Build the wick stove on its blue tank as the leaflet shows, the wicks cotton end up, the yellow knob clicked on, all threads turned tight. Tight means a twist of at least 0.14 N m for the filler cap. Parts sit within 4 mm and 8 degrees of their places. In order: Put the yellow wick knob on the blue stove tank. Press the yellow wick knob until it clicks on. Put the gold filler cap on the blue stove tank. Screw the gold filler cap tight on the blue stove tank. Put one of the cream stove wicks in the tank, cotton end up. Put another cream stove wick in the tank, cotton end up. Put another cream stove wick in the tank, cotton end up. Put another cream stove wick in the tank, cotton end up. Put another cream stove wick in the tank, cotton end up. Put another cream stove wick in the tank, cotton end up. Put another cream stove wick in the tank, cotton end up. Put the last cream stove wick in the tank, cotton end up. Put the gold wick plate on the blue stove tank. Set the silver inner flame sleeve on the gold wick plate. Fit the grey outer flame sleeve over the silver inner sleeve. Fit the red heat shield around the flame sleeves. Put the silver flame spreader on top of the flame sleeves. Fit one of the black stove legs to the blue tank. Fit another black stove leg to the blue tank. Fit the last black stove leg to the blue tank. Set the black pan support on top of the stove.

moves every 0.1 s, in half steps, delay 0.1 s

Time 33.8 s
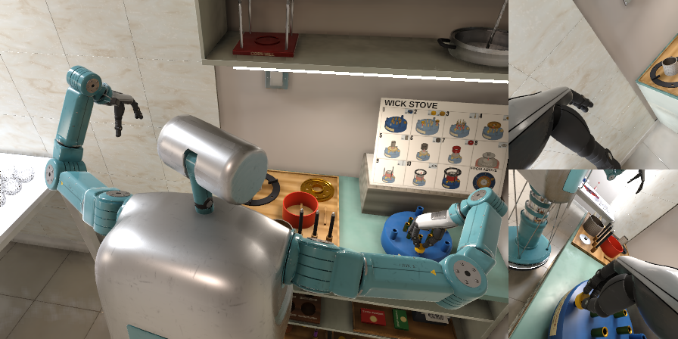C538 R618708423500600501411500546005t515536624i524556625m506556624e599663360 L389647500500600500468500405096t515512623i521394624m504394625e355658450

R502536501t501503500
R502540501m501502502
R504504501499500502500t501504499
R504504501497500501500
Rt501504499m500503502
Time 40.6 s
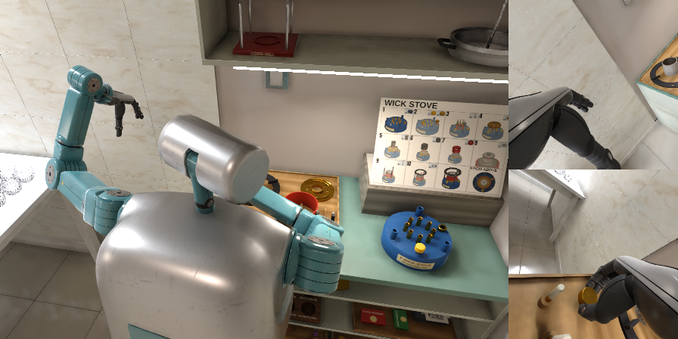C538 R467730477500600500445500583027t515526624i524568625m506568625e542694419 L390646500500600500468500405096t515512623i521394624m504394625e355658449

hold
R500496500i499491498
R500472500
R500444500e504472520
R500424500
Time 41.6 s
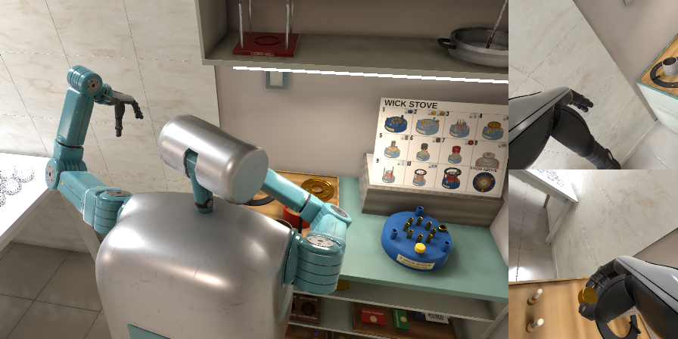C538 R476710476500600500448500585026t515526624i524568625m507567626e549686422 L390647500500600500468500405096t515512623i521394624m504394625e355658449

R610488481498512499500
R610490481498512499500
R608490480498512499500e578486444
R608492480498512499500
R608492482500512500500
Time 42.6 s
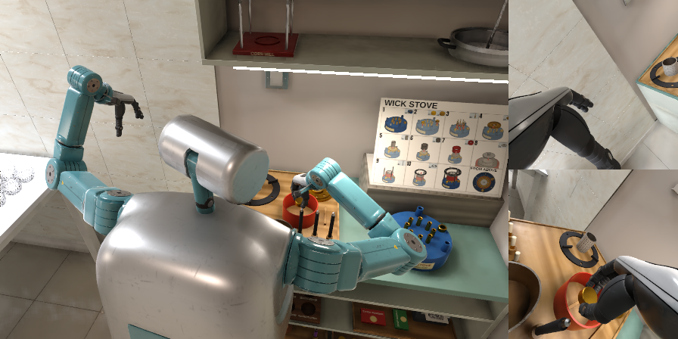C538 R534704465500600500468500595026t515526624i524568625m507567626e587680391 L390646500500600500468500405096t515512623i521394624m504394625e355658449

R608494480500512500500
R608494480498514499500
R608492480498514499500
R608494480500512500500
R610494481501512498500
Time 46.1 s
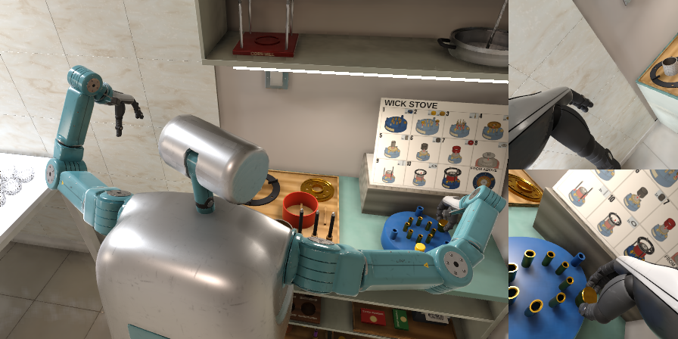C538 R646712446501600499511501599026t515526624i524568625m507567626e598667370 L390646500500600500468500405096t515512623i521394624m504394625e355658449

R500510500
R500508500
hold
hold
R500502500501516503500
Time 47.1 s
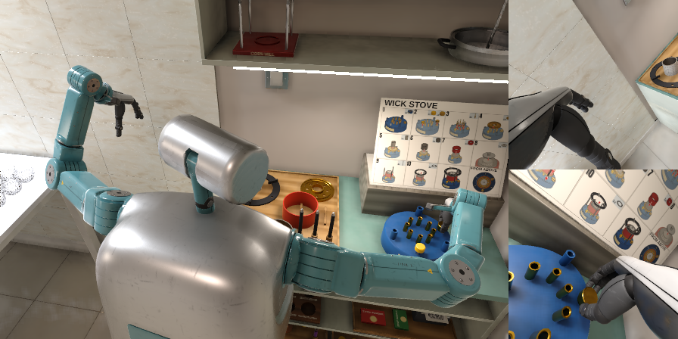C538 R646714446500600500554500584026t515526624i524567625m507567626e598667363 L390646500500600500468500405096t515512623i521394624m504394625e355658449

R498502499500594500500t503517495m499490496
R498502499500596500500
R498502499500572500500
R500502500500534500500
hold
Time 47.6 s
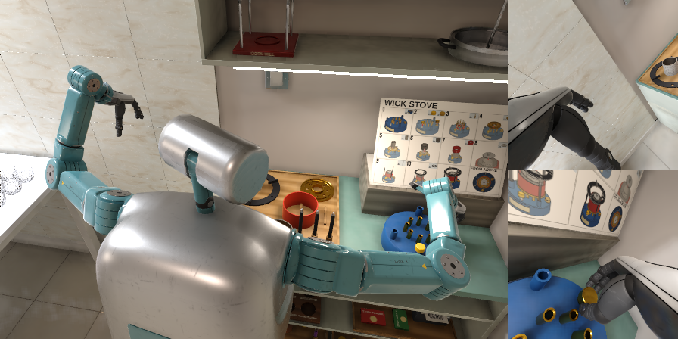C538 R646714446500600501596500526026t515526624i524567625m506567625e597670369 L390647500500600500468500405096t515512623i521394624m504394625e355658449

hold
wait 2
Rt501512497i499494498m500493497
R500502500499496502500t500504499i500498499m500498499
R500502500500492500500t500499500i500501500m500501500
R498500499500486500500t500499500i500501500m500501500
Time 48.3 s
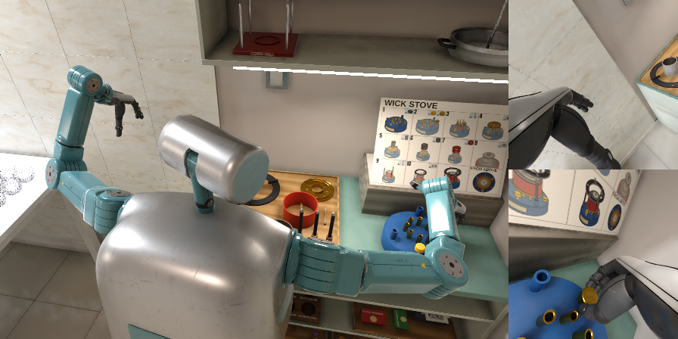C538 R646714446499600500596500527028t516525624i524568625m506568625e597670370 L390646500500600500468500405096t515512623i521394624m504394625e355658449

R500500500500476500500t500498500i500502500m500502500
R499500502500462500500t500498500i500502500m500502500
R499500502500442500500t500496500i500503500m500504500
R500500500500424500500t500497500
R501500498502414501500t500498500m500503500
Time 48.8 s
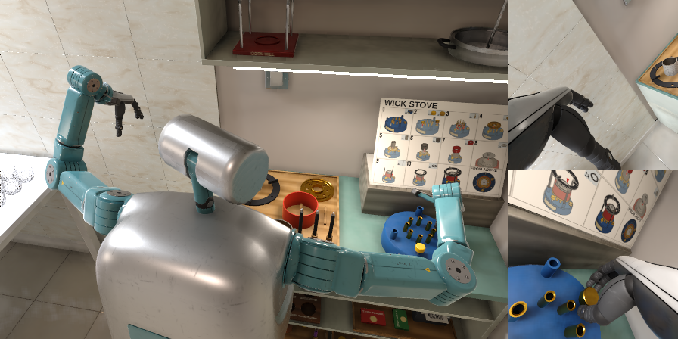C538 R646715446500600499575501566036t516521624i524572625m506572625e598668363 L390646500500600500468500405096t515512623i521394624m504394625e355658449

R503500499502412501500m500501500
R503498499502414501500
R502498501500416500500t499500500
R500500500500426500500
R499500502500436500500
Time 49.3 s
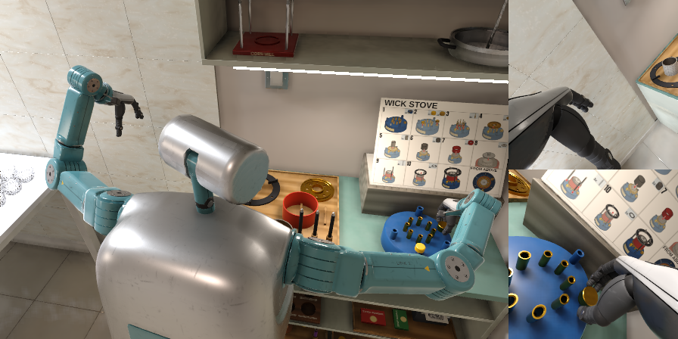C538 R646714446499600500515500599038t515521624i524573625m506573625e598668367 L390646500500600500468500405096t515512623i521394624m504394625e355658449

R499500502501444498500
R497500501501462498500
hold
hold
hold
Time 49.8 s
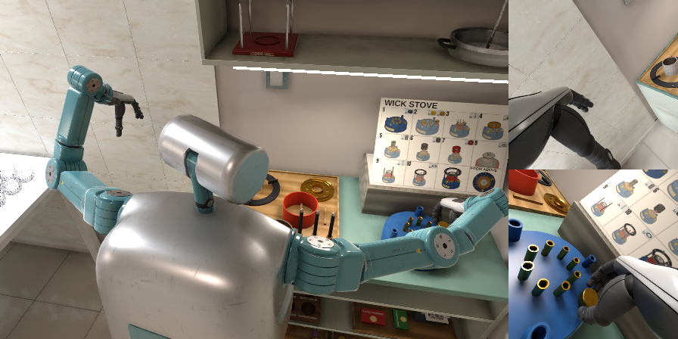C538 R646714446500600501481499598038t515521624i524573625m506573625e596665383 L390646500500600500468500405096t515512623i521394624m504394625e355658449

hold
hold
Rt500504500i500496500m500496500
R502498501498502499500t500509500i500491500m500490500
R502498501498504499500t500502500i499499500m500499500
R502500501500504500500t501507499i499498500m500498499
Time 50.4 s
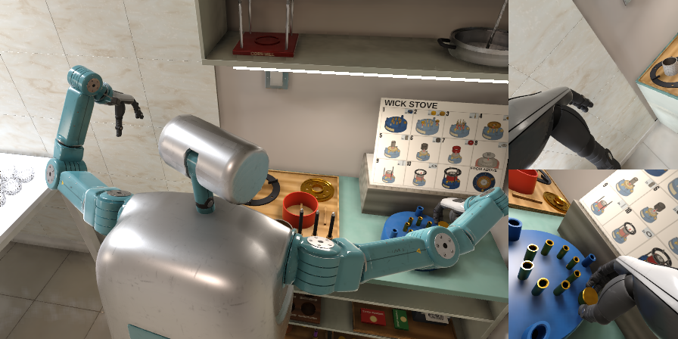C538 R646714446500600500483500598029t515524624i524568625m506568626e596664383 L390646500500600500468500405096t515512623i521394624m504394625e355658449

R500500500500506500500t501514496i499496498m500496497
R500500500500512500500t501517495i499492498m500493497
R500500500500522500500
R502500501500536500500t502516496i499492498m500492498
R502498501500558500500
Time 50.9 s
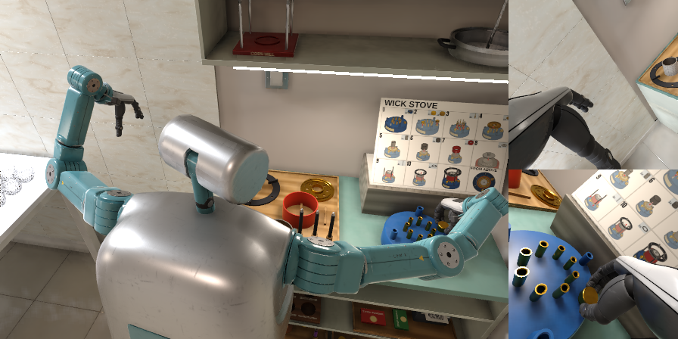C538 R646715446500600499496501600027t515526624i524568625m506568624e596667378 L390646500500600500468500405096t515512623i521394624m504394625e355658449

R500498500502578501500
R500500500503586499500t501517496m499493498
R499500502502586501500
R499500502502586501500
R500500500500588500500
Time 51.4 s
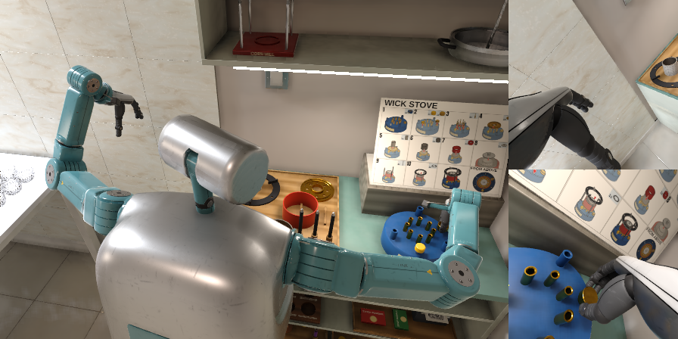C538 R646715446500600499562501578027t515526624i524568625m506568625e598668363 L390646500500600500468500405096t515512623i521394624m504394625e355658449

R500500500500590500500
R502500501500588500500
R502498501501558498500
hold
R502498501500504500500
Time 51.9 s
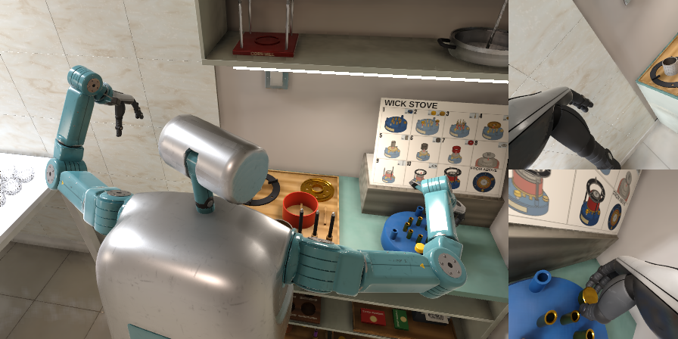C538 R646715446500600500597500524027t515526624i524568625m506568625e596671371 L390647500500600500468500405096t515512623i521394624m504394625e355658449

hold
Rt501514497i499494499m500495499
R501500498500498500500t500505499i500498500m500498500
R501500498500496500500t500499500i500501500m500501500
R502500501500492500500t500499500i500501500
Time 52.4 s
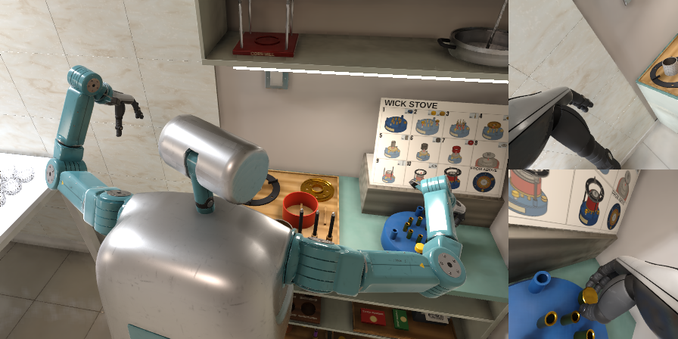C538 R646714446500600500597500524028t515525624i524568625m506568625e596671371 L390646500500600500468500405096t515512623i521394624m504394625e355658449

R502500501500486500500t500498500i500502500m500502500e505490487
R501500498500476500500t500498500i500503500m500503500
R499500497500464500500t500498500
R500502500501444503500i500501500
R500500500501424503500t500498500i500501500m500501500
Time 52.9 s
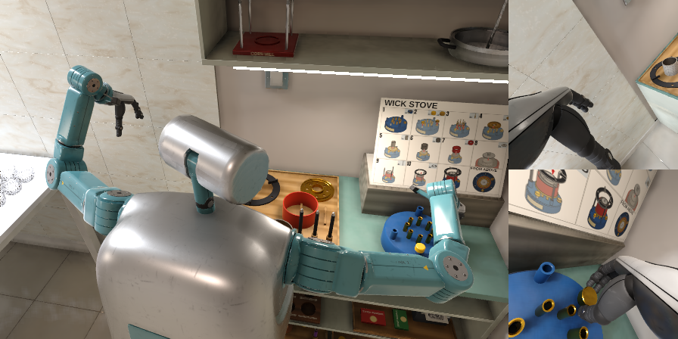C538 R646715446500600499589500546035t515522624i524572625m506572625e598669367 L390646500500600500468500405096t515512623i521394624m504394625e355658450

R500500500500416500500
R500500500500414500500i500501500m500501500
R502500501502412501500
R502500501502414501500i500501500
R500500500500422500500
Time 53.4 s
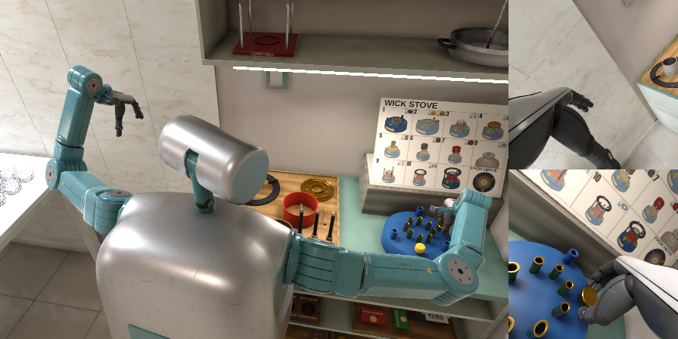C538 R646715446500600500532500595037t515521624i524572625m506573625e598667364 L390646500500600500468500405096t515512623i521394624m504394625e355658450

R500500500500434500500
R499500502500442500500
R497500501500462500500
hold
hold
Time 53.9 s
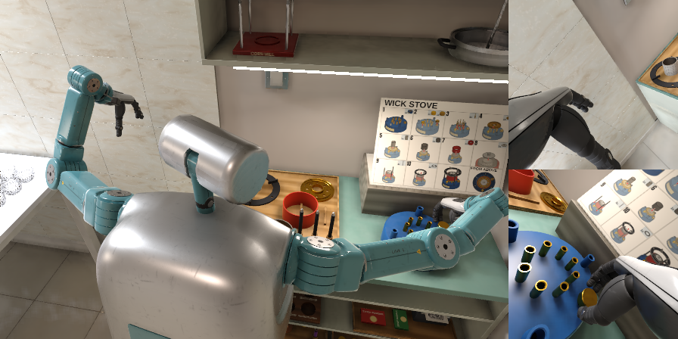C538 R646714446499600501483499599038t515521624i524573625m506573625e596665382 L390647500500600500468500405096t515512623i521394624m504394625e355658450

hold
hold
hold
Rt500505500i500496500m501495500
R500500500499502497500i500490500m501490500
Rt500505500m500495500
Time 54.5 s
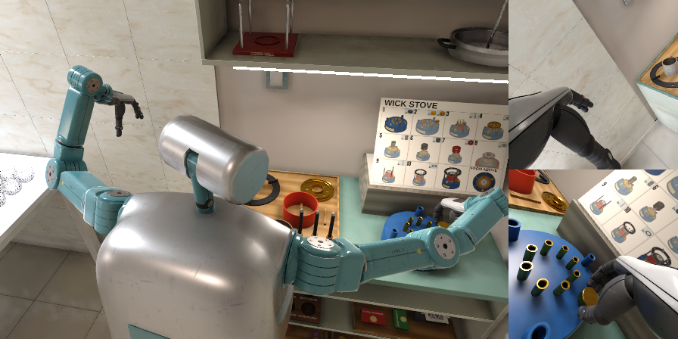C538 R646714446500600500484500599033t515523624i524571625m506570625e596665383 L390646500500600500468500405096t515512623i521394624m504394625e355658450

R500500500500504500500t501500500i500495500m499500500
R501500498500508500500t501506499i499500500m500498499
R501500498500512500500t501513497i499497499m500494498
R501500498500522500500t501512497m500494498
R501500498500534500500t501512497i499494498m500493498
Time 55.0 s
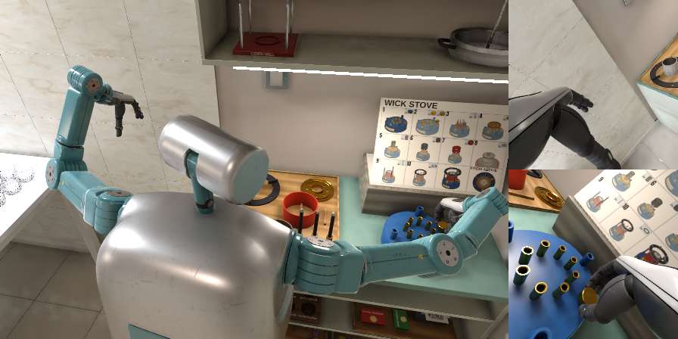C538 R646714446500600499494501600028t515525624i524568626m506568625e597667377 L390646500500600500468500405096t515512623i521394624m504394625e355658450

R503500499500558500500t502512497
R500500500500578500500t502514497i498493498m500492497
R500500500503586499500t502516496i498492498m499491497
R500500500503586499500t501517496i498491498e505486468
R500500500502586501500
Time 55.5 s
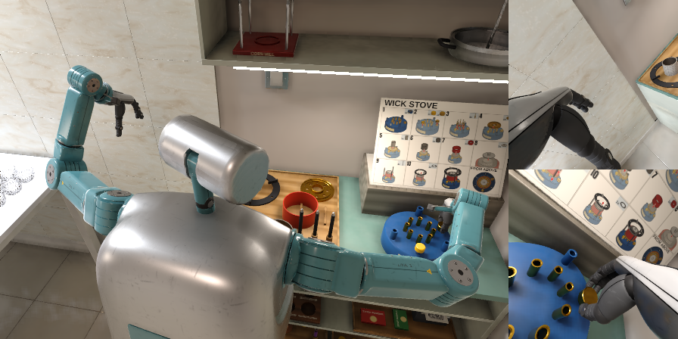C538 R646715446501600499557500582027t515526624i524567625m506567625e598667362 L390646500500600500468500405096t515512623i521394624m504394625e355658450

R500500500502588501500
R500500500501590498500
R500500500501586498500
R500500500500558500500
L500500500
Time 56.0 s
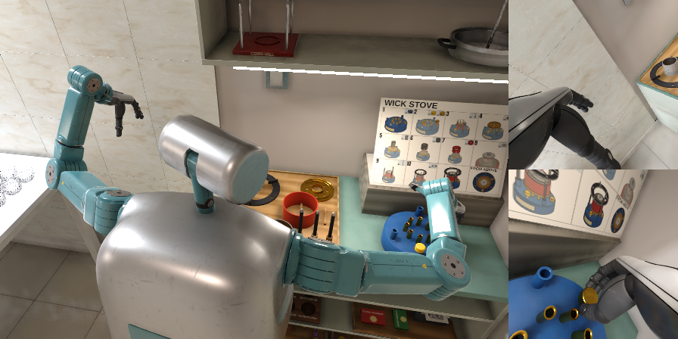C538 R646715446500600500596500527027t514526624i524567625m506568625e597670369 L390647500500600500468500405096t515512623i521394624m504394625e355658450

R501500498500504500500
hold
hold
R500500500500498500500t502514497i499493498m500493498
R500500500500496500500t501505499i500497499m500497499
R501500498500490500500t500499500i500501500m500501500
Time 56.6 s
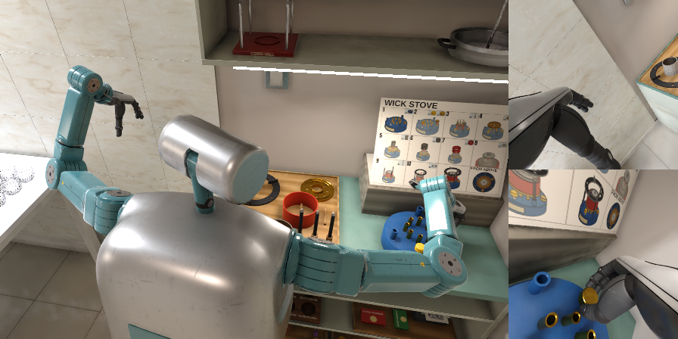C538 R646715446500600500597500523027t514526624i524567625m506568625e597671371 L390647500500600500468500405096t515512623i521394624m504394625e355658450

R500500500500484500500t500499500i500501500
R500500500500476500500t499499500i500502500m500502500
R500500500500464500500t499498500i500502500m500502500
R500500500500442500500t499496500i500504500m500504500
R500500500499422502500
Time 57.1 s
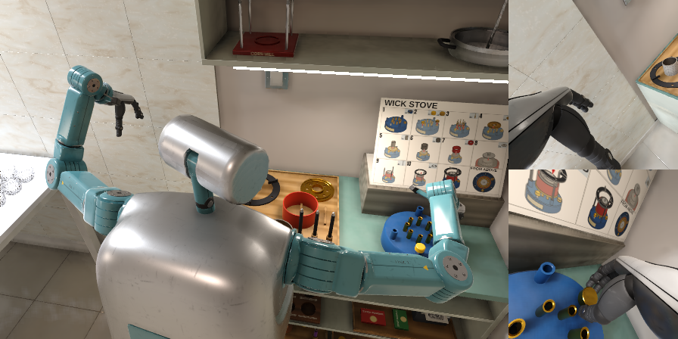C538 R646715446501600499589500545033t514523624i524570626m506570626e598669367 L390647500500600500468500405096t515512623i521394624m504394625e355658450

R501500498499414502500t500498500
R500498500502414501500t501500500
R502498501502414501500
R502500501500416500500
R500500500500424500500
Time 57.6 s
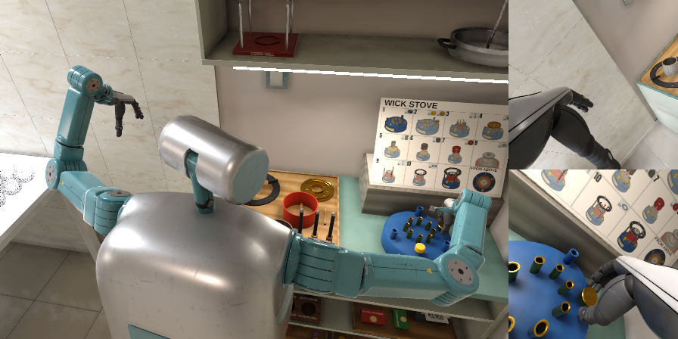C538 R646715446500600499532501595038t515520624i524573626m506573626e598667364 L390647500500600500468500405096t515512623i521394624m504394625e355658450

R499500502500434500500
R500500500500442500500
R497500501500458500500
R497500501498480499500
hold
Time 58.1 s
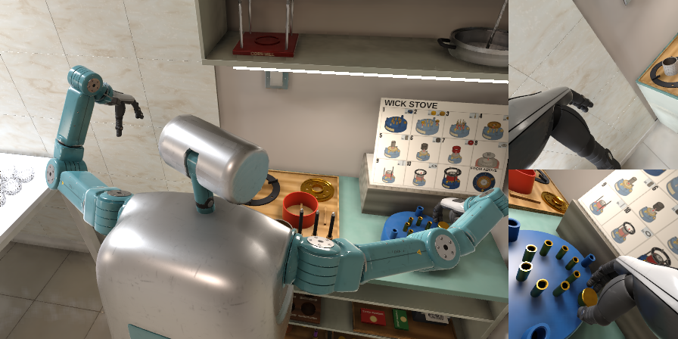C538 R646714446500600500481500598038t515520624i524573626m506573626e596664383 L390647500500600500468500405096t515512623i521394624m504394625e355658450

hold
hold
hold
R501502498500502500500t500504500i500496500m501496500
Rt500506500i500494500m501495500
R503500499502504501500m500494500
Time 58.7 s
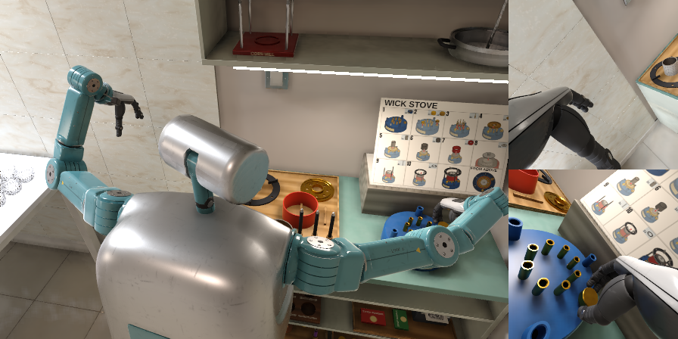C538 R646715446500600499482501598034t515522625i524571626m506571626e596664383 L390647500500600500468500405096t515512623i521394624m504394625e355658450

Rt500505500i500494500m500497500
R500500500501506498500t500503499i500498499m500498499
R500500500501512498500t501510498i499495499m500495498
R501500498500522500500t501517495i499492498m499492497
R503500499500536500500t502519495i498491498m499491497
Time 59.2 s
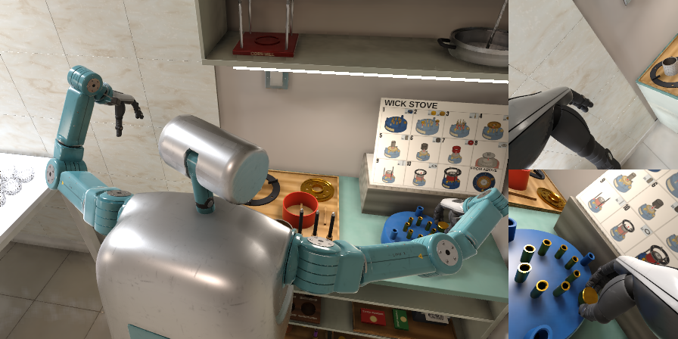C538 R646715446501600500490500599028t515525624i524568626m507568625e596666379 L390647500500600500468500405096t515512623i521394624m504394625e355658450

R503500499500558500500t502519495i498490497m499490497e511502430
R502500501500578500500
R500500500502586501500m500491497
R500500500502586501500
R500500500502586501500
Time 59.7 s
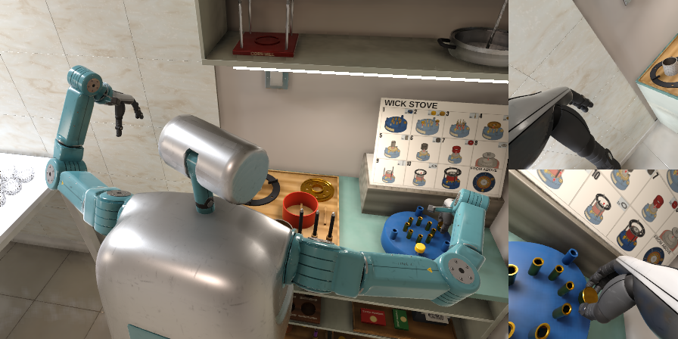C538 R646715446500600499549500587026t515526624i524567625m506567625e598667364 L390647500500600500468500405096t515512623i521394624m504394625e355658449

R500500500502588501500
R500500500503590499500
R501500498501586498500
R501500498500558500500
R502498501500524500500
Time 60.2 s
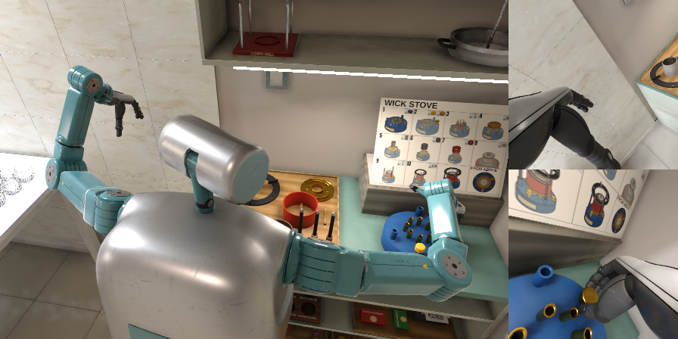C538 R646715446500600500596500528026t515526624i524567625m506567625e597669368 L390647500500600500468500405096t515512623i521394624m504394625e355658450

hold
hold
R501500498500498500500t500515496i499492498m500493498
R501500498500494500500t500506499i500497499m500497499
R501500498500490500500t500499500i500501500m500501500
R500500500500484500500t500499500i500501500
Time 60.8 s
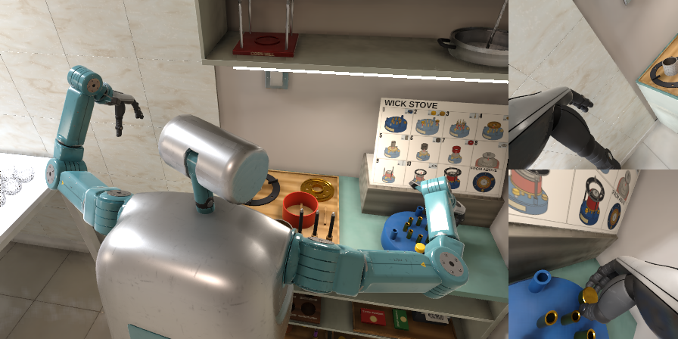C538 R646715446500600500597500525027t515526624i524567625m506567626e597670370 L390647500500600500468500405096t515512623i521394624m504394625e355658449

R500500500500476500500t500498500i500502500m500502500
R500500500500464500500t499498500i500502500m500502500
R500500500500442500500t499496500i500505500m500505500
R500500500500422500500
R501500498500416500500t500498500i500502500
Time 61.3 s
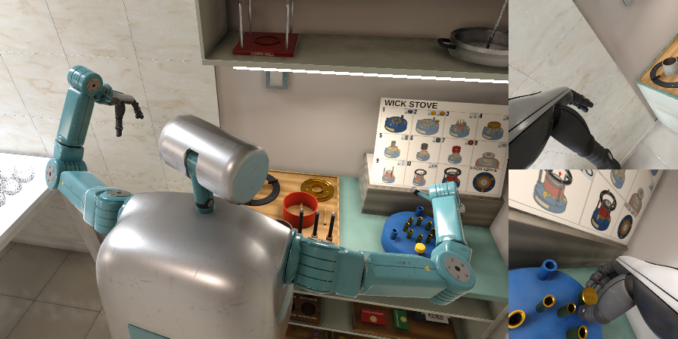C538 R646715446500600500581500559036t515521625i524572625m506572626e598667363 L390647500500600500468500405096t515512623i521394624m504394625e355658449

R500498500500416500500
R502500501500416500500
R502500501499416502500
R502500501500424500500
R499500502500436500500
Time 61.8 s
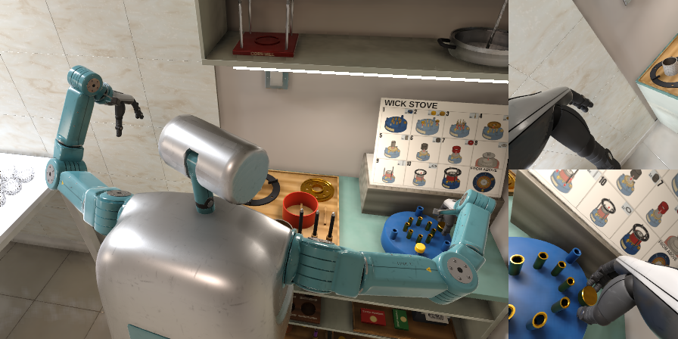C538 R647715445500600499525501597039t515520625i524573625m506574626e598667367 L390647500500600500468500405096t515512623i521394624m504394625e355658449

R500502500500442500500
R497500501500458500500
hold
hold
hold
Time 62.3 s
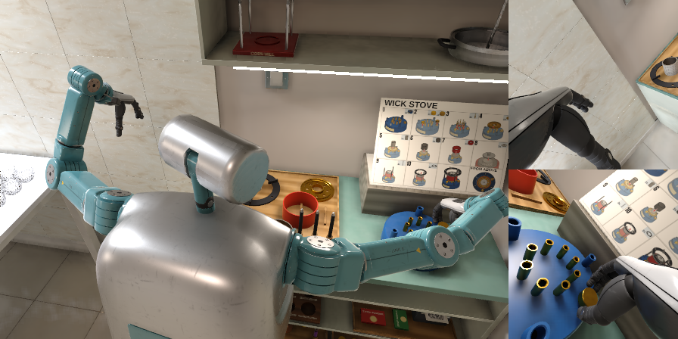C538 R646715446500600500482500598039t515520625i524573625m506574626e596664383 L390647500500600500468500405096t515512623i521394624m504394625e355658449

hold
hold
Rt500506500i500496500m500495500
R500498500500502500500t500507500i500490500m500490500
R498498499500504500500i500495500m500494500
R500500500500504500500t500501500i500494500m500494500
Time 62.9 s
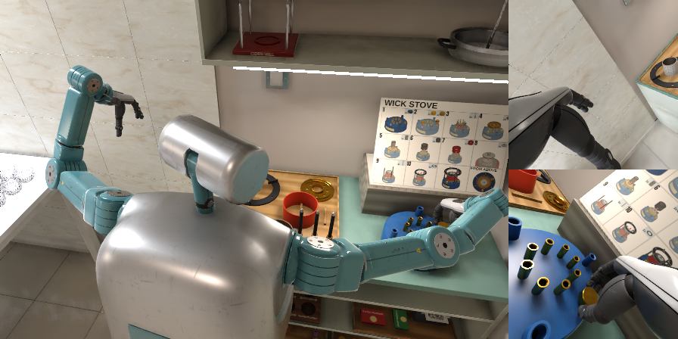C538 R646715446500600500483500599031t515524625i524569626m506569626e596665383 L390647500500600500468500405096t515512623i521394624m504394625e355658449

R501500498500506500500t501508498i499498499m500497498
R501500498500512500500t501515496i499494498m500494497
R501500498500522500500t502521494i498492497m500492496
R500500500500534500500t502519495m500491497
R503500499500556500500i498490498m499490497e509502429
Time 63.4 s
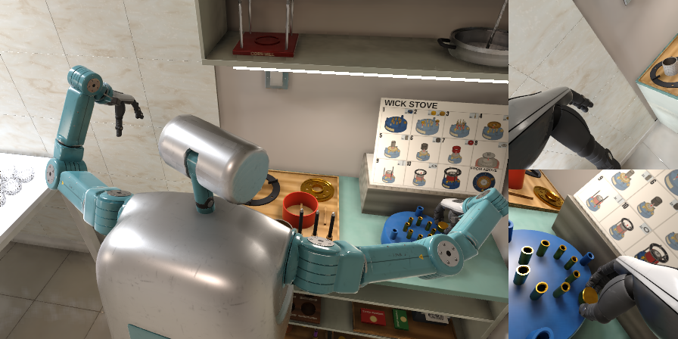C538 R646715446500600500493500600027t515526624i524567625m506568625e597667377 L390647500500600500468500405096t515512623i521394624m504394625e355658449

R500500500500576500500
R500500500503584499500
R500500500503584499500
R500500500502586501500
R500500500502588501500
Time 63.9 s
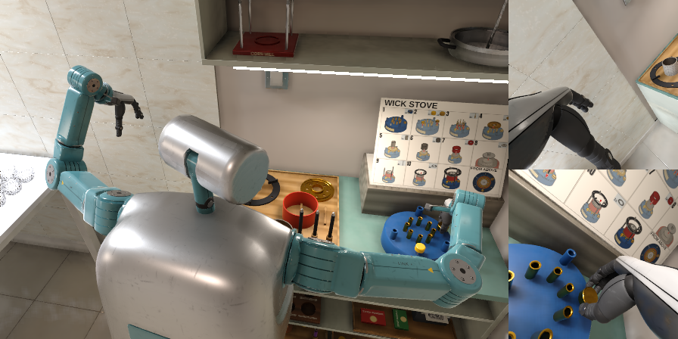C538 R646715446501600500555500584026t515526624i524567626m506567626e599666362 L390647500500600500468500405096t515512623i521394624m504394625e355658450

R500500500502590501500
R500500500500588500500
R500500500500560500500
R500500500500526500500
R501498498
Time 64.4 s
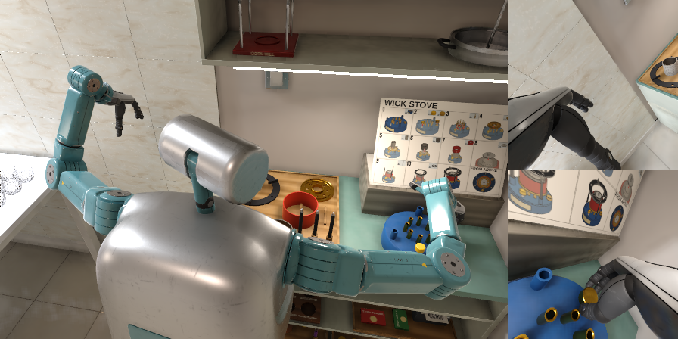C538 R646715446500600500597500524026t515526624i524567626m506567626e597670370 L390647500500600500468500405096t515512623i521394624m504394625e355658450

hold
Rt501516496i499492498m500492497
Rt500507499i500497499m500497499
R500500500500496500500t500499500i500501500m500501500
R500500500500492500500t500499500
R500500500500486500500t500499500i500502500m500502500
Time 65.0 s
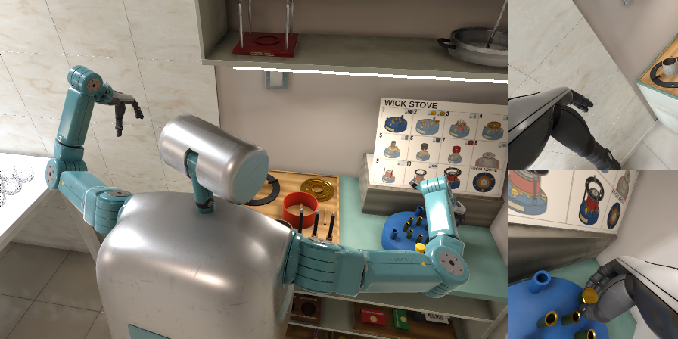C538 R646715446500600500597500524028t515525625i524568626m506568626e597670370 L390647500500600500468500405096t515512623i521394624m504394625e355658450

R500500500500476500500t500498500i500502500m500502500
R500500500500466500500t500496500i500505500m500504500
R500500500500446500500t500495500m500504500
R501500498500426500500t500497500
R501500498500416500500t500499500m501501500
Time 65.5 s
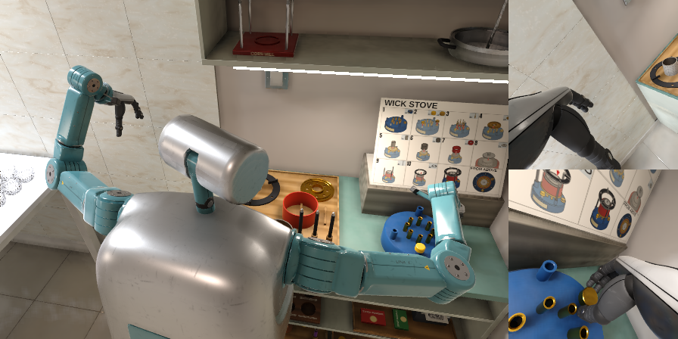C538 R646715446500600500586500550037t516521625i524573626m506572626e598668365 L390647500500600500468500405096t515512623i521394624m504394625e355658450

R500500500500414500500
R500500500502414501500t500501500i500499500
R502498501500414500500
R502498501500422500500
R499500502500436500500
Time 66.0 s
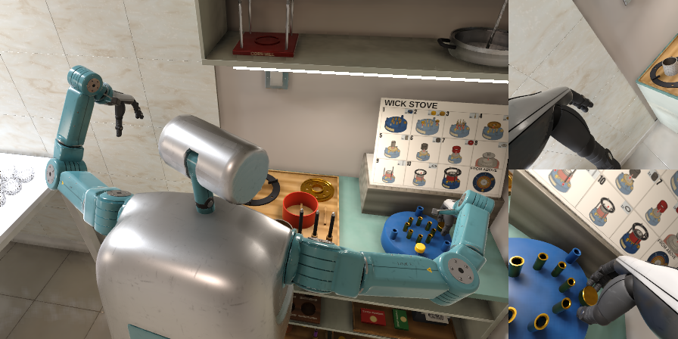C538 R646715445500600500527500596038t516520625i524573626m507573626e598667366 L390647500500600500468500405096t515512623i521394624m504394625e355658450

R500502500500444500500
R500500500500452500500
R497500501498470499500
hold
hold
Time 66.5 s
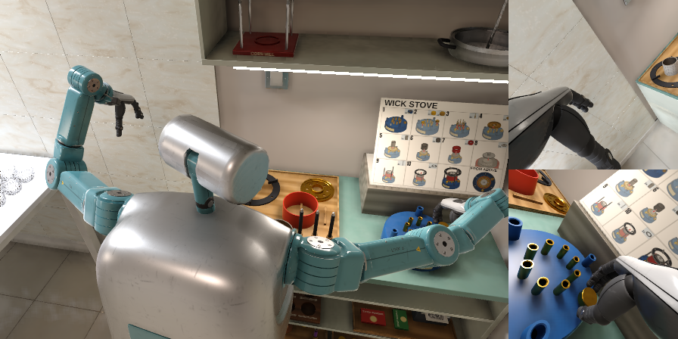C538 R646715446500600501480499598038t516520625i524573626m507573626e595663385 L390647500500600500468500405096t515512623i521394624m504394625e355658450

R501500498
hold
hold
R500500500502502501500t500504500i500495500m500495500
R500502500502504501500t500506500i500493500m500494500
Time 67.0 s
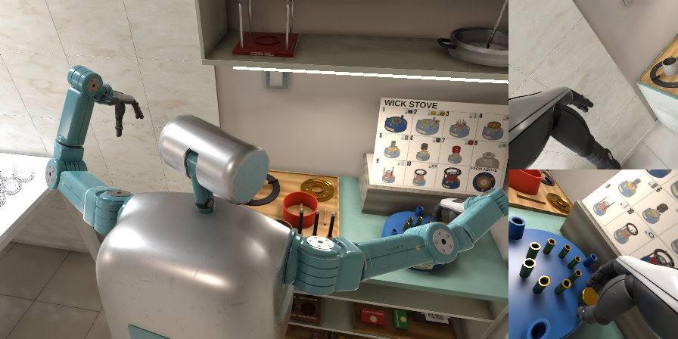C538 R646715446500600500479500598038t516520625i524573626m507573626e595663385 L390647500500600500468500405096t515512623i521394624m504394625e355658450

Ri500493500m500494500
R502500501500504500500i500494499m500494499
R502500501500506500500t500507498m500496498
R501500498500512500500t501514496i499494498m499494497
R501500498500522500500t501521494i498492497m499492496
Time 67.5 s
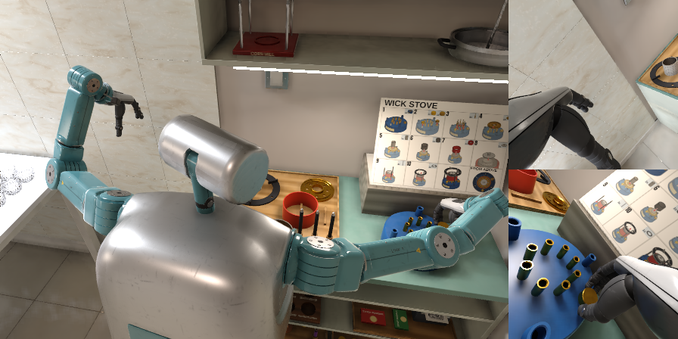C538 R646715446500600500483500599028t516524625i525566626m507567626e596665382 L390647500500600500468500405096t515512623i521394624m504394625e355658449

R503500499500536500500t502519495
R503500499500556500500i498490497m500490497e511502424
R503498499500574500500m500491497
R500498500502584501500t500519495
R500500500502586501500
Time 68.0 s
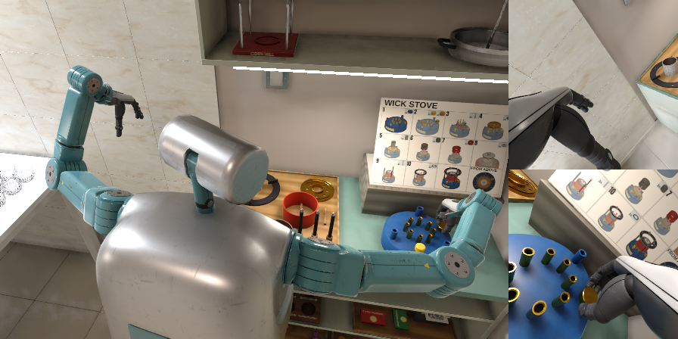C538 R646715446500600499524501597026t516526624i524567625m506567625e598667366 L390647500500600500468500405096t515512623i521394624m504394625e355658450

R500500500501586498500
R500500500500588500500
R501500498502590501500
R501500498502588501500
R501498498501560498500
